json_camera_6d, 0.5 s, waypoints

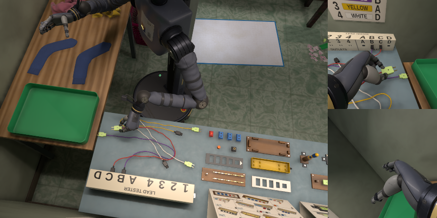R -529 -372 1184, -6 94 -35, -95 -16 -26, 96, tips 15 -12 123, 21 106 124, 4 106 125, -13 107 122, -28 104 102. L -233 100 1323, -66 35 67, -8 -92 39, 4, tips 15 -33 124, 16 -61 125, 7 -45 63, -10 -42 56, -22 -42 51. Base. Camera 1383, 2 -40 -92
{"right": {"position": [-0.529, -0.372, 1.184], "rotation": [0.298, -0.314, -0.902, -0.953, -0.159, -0.259], "gripper": 0.096, "thumb": [0.015, -0.012, 0.123], "index": [0.021, 0.106, 0.124], "middle": [0.004, 0.106, 0.125], "ring": [-0.013, 0.107, 0.122], "little": [-0.028, 0.104, 0.102]}, "left": {"position": [-0.233, 0.100, 1.323], "rotation": [-0.751, -0.203, -0.629, -0.082, -0.916, 0.394], "gripper": 0.004, "thumb": [0.015, -0.033, 0.124], "index": [0.016, -0.061, 0.125], "middle": [0.007, -0.045, 0.063], "ring": [-0.010, -0.042, 0.056], "little": [-0.022, -0.042, 0.051]}, "base": [0.000, 0.000, 0.000]}

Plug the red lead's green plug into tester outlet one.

{"right": {"position": [-0.529, -0.372, 1.184], "rotation": [0.298, -0.314, -0.902, -0.953, -0.160, -0.259], "gripper": 0.096, "thumb": [0.015, -0.012, 0.123], "index": [0.021, 0.106, 0.124], "middle": [0.004, 0.106, 0.125], "ring": [-0.013, 0.107, 0.122], "little": [-0.028, 0.104, 0.102]}, "left": {"position": [-0.136, 0.148, 1.305], "rotation": [-0.675, 0.047, -0.737, -0.436, -0.831, 0.346], "gripper": 0.000, "thumb": [0.017, -0.046, 0.121], "index": [0.017, -0.049, 0.121], "middle": [0.007, -0.045, 0.063], "ring": [-0.010, -0.043, 0.055], "little": [-0.021, -0.041, 0.051]}, "base": [0.000, 0.000, 0.000]}
